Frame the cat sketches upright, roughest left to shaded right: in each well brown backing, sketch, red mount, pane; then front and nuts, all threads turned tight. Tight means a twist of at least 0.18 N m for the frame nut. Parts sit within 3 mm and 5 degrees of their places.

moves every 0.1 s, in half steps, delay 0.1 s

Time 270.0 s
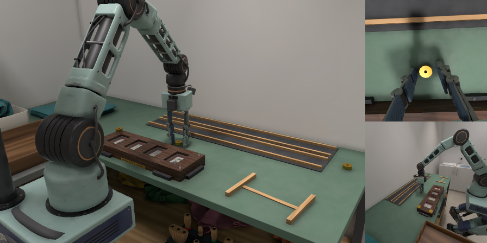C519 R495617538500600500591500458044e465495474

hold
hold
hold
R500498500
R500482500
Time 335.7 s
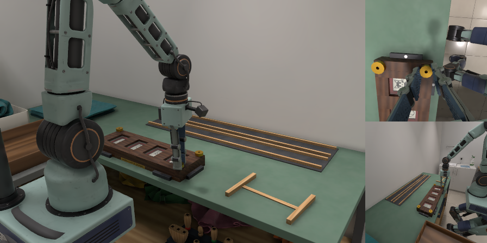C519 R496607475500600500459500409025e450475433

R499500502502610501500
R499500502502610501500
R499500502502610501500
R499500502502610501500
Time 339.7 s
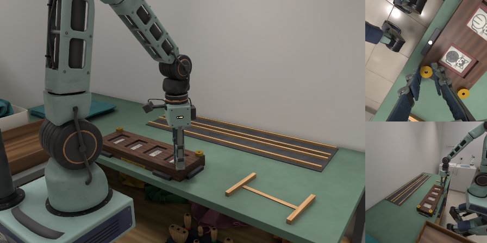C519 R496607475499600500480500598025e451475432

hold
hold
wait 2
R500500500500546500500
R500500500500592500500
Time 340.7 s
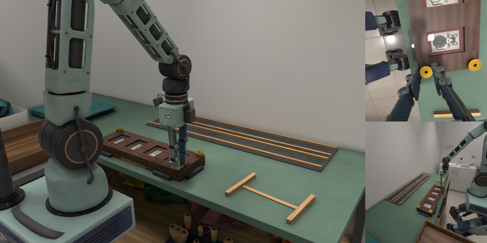C519 R496607475500600500560500580025e451475432

R500500500500610500500
R500500500500608500500
R500500500502608501500
R500500500502610501500
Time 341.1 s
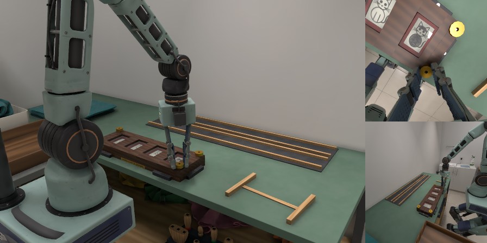C519 R496607475500600500600500509025e451475432

R500500500501610503500
R500500500501610503500
R498500499501610503500
R498500499500610500500
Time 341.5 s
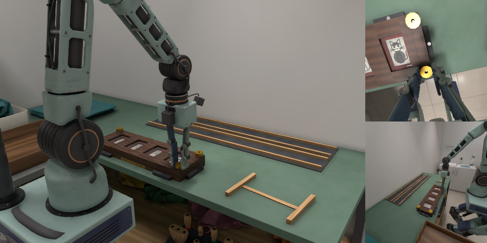C519 R496607475500600500573500432025e451475432

R498500499500610500500
R498500499502610501500
R498500499501610503500
R498500499501610503500
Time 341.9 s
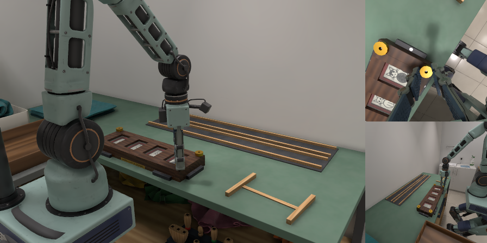C519 R496607475501600500499500400025e450475432

R497500501502610501500
R497500501502610501500
R499500502502610501500
R499500502502610501500
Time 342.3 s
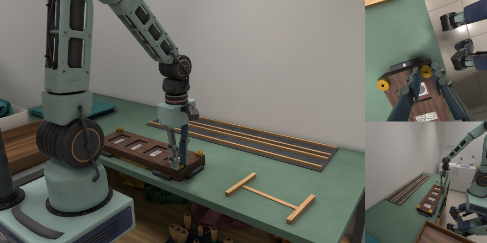C519 R496607475500600500425500433025e450475433

R499500502502610501500
R499500502502610501500
R499500502502610501500
R499500502502606501500
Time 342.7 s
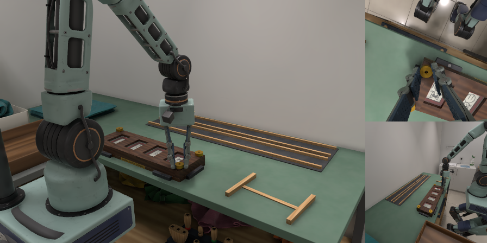C519 R496607475500600500401500511025e450475433

R499500502502586501500
R499500502500560500513
R499500502500510500500
R500500500500462500500
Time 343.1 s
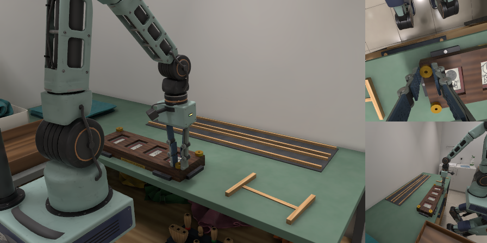C519 R496607475500600499421501561030e450475433

R501500498500426500500
R500500500500404500500
R500500500500396500500
R500500500500396500500
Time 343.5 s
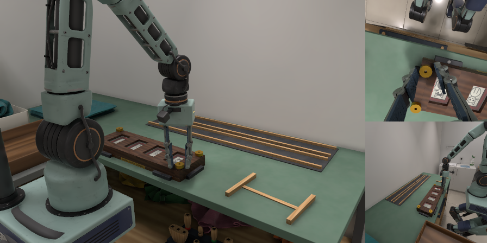C519 R496607475500600500400500506038e450475433

R500500500498396499500
R500500500498394499500
R502500501500394500500
R500500500500394500500
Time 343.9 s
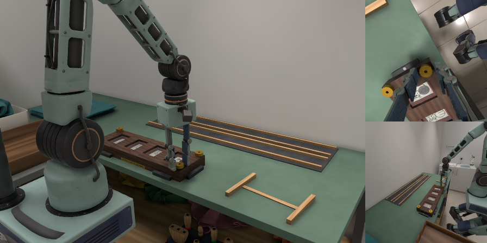C519 R496607475500600500426500432038e450475433

R500500500500394500500
R500500500498394499500
R500500500498394499500
R500500500500394500500
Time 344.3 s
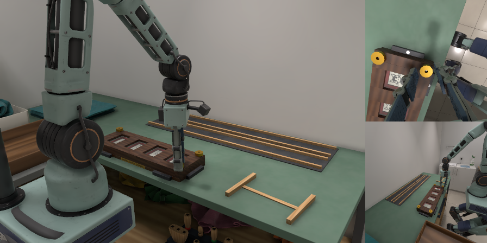C519 R496607475500600500498500400038e450475433

R500500500500394500500
R500500500501394498500
R500500500501394498500
R500500500498394499500
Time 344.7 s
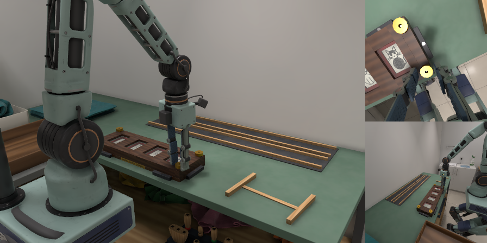C519 R496607475500600501570500429038e450475432

R500500500498394499500
R500500500498394499500
R501500498500394500500
R500500500500394500500
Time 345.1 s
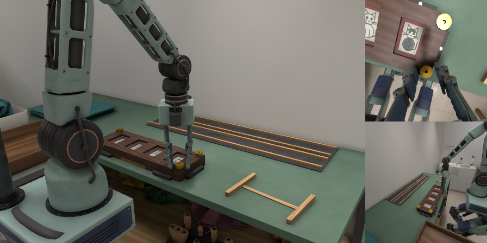C519 R496607475500600500600500502038e451475432

R500500500500394500500
R500500500499394497500
R500500500499394497500
R500500500500394500500
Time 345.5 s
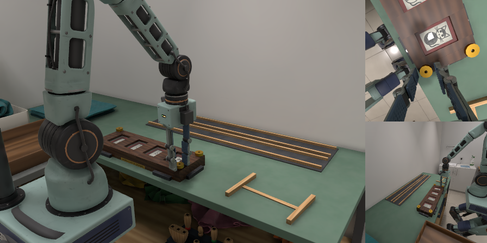C519 R496607475500600500568500573038e451475432

R500500500500394500500
R500500500498394499500
R500500500498394499500
R500502500500398500480
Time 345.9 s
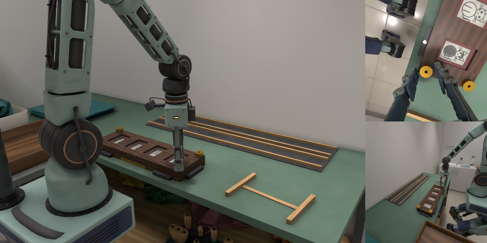C519 R496607475500600500504500600038e451475432

R500500500500418500500
R500500500501440498500
R500500500501468498500
hold
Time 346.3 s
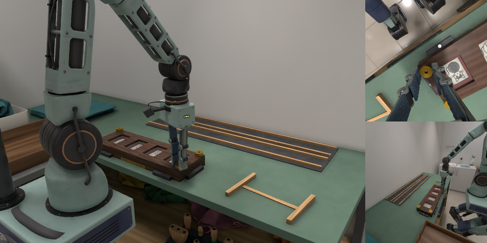C519 R496607475500600500442500582026e451475431

hold
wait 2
R500500500500546500500
R500500500499592502500
R500500500501608503500
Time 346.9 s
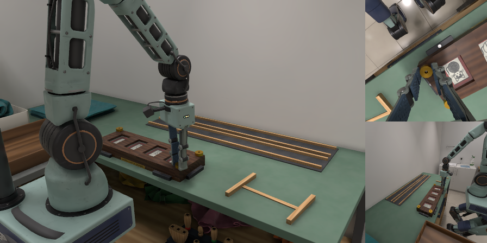C519 R496607475500600500453500588026e451475431

R500500500502608501500
R500500500500610500500
R500500500500610500500
R500500500502608501500
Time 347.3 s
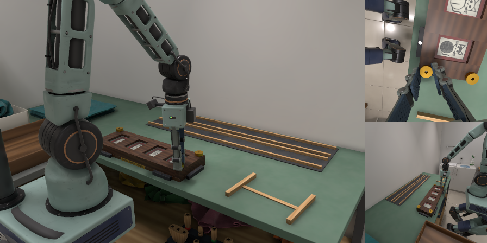C519 R496607475500600500533500594026e451475432

R500500500502608501500
R500500500502610501500
R500500500500610500500
R500500500499608502500
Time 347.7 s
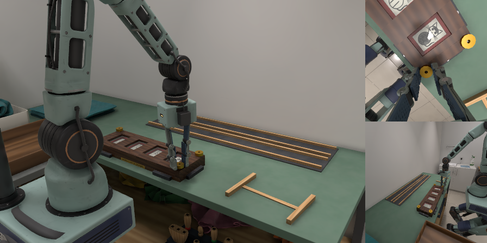C519 R496607475500600500587500549026e451475432

R500500500501608503500
R500500500502608501500
R500500500500610500500
R498500499500610500500
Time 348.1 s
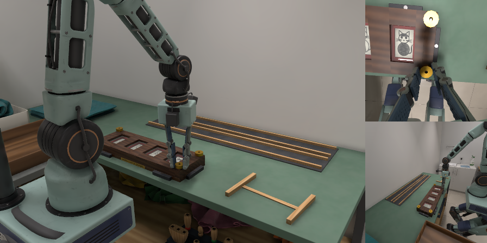C519 R496607475500600500591500459026e451475432

R498500499502610501500
R498500499502608501500
R498500499501610503500
R500500500501610503500
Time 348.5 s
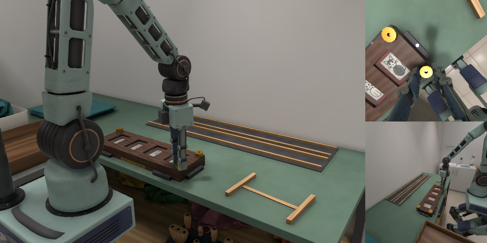C519 R496607475501600500531500405026e450475432

R500500500502608501500
R500500500502608501500
R500500500502606501500
R500500500500590500500
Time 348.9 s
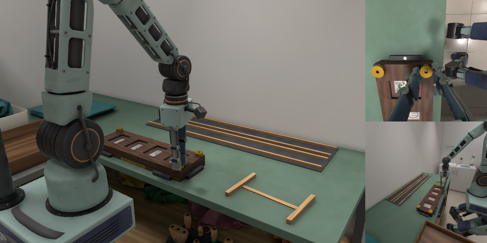C519 R496607475500600500451500413026e450475433

R499500502500572500500
R500500500502564501500
R500500500502562501500
R500500500500564500500
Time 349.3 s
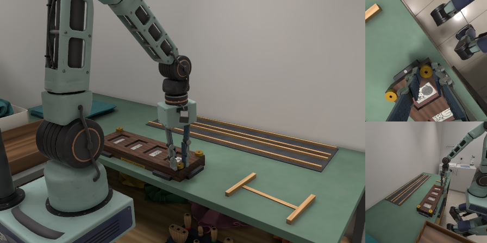C519 R496608475500600500410500456026e450475433

R499500502500564500500
R499500502500562500500
R500500500500562500490
R501500498500564500500
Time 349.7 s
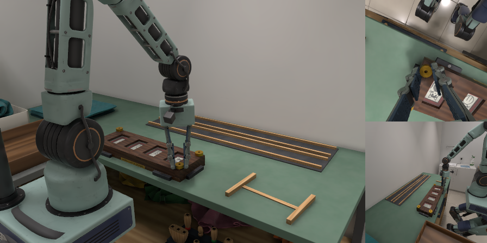C519 R496608475500600500400500502025e450475433

R499500497502562501500
R500500500500494500500
R499500502498468499490
R501500503500488500500
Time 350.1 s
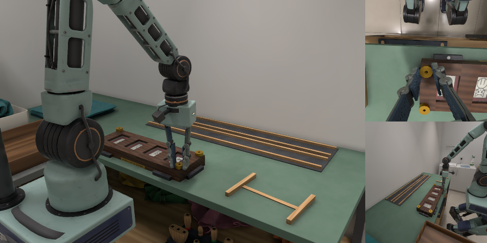C519 R496608475500600500404500527025e450475433

hold
hold
R500500500500510500500
R500500500500520500500
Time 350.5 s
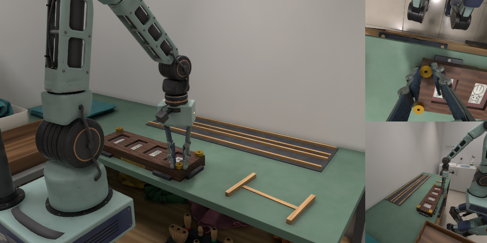C519 R496608475500600500402500522024e450475434

R500500500
R500500500500506500500
hold
hold
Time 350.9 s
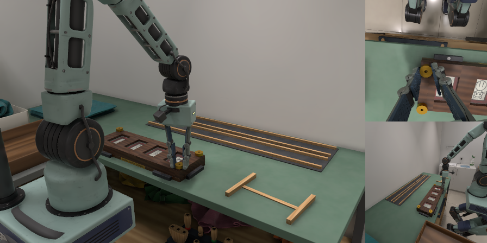C519 R496608475500600500405500530025e450475434

R500500500500502500519
hold
hold
hold
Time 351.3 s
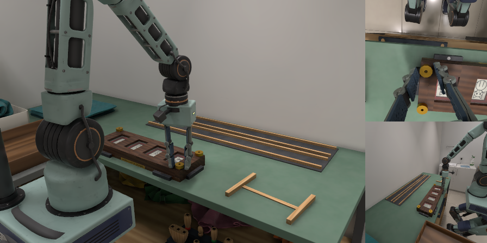C519 R496608475500600500405500531042e450475434

hold
hold
R500488500
R500470500
R500444500500500500536
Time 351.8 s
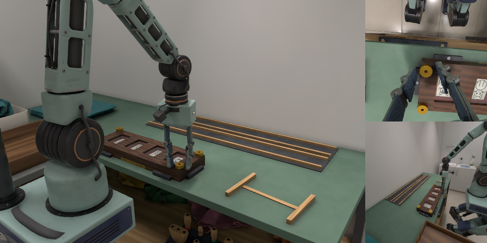C519 R496607475500600500405500531044e449475433

R504420502
R511410511
R521416522
R529438529
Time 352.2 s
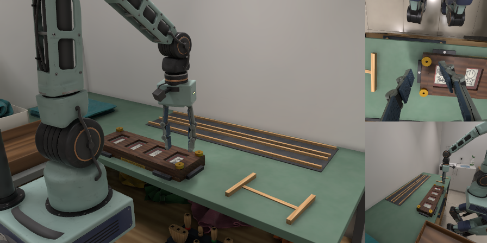C519 R497591476500600500405500531064e444474424

R531470530
R523494523
hold
R502502501
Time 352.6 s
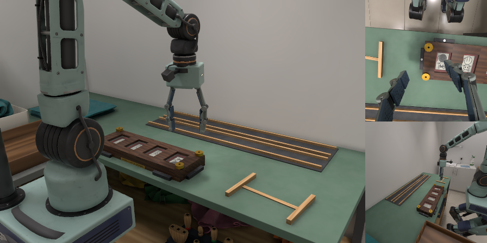C519 R503582482500600499405500531080e446474427

hold
hold
hold
hold
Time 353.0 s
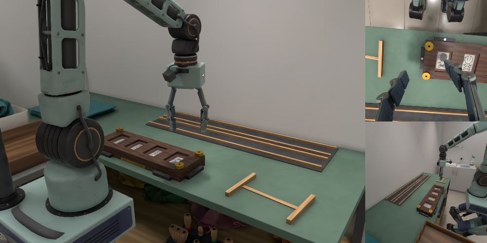C519 R503583482500600500405500531080e446474428

hold
hold
hold
hold
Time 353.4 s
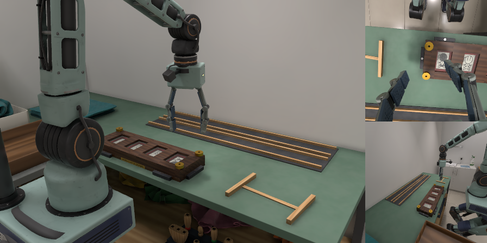C519 R503583482500600500405500531080e446474427

hold
hold
hold
hold
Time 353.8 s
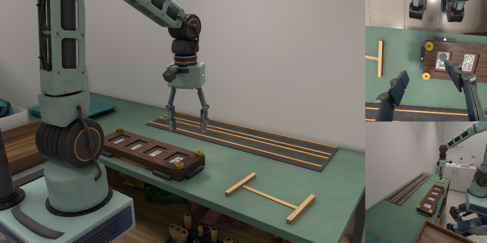C519 R503583482500600500405500531080e446474427

done
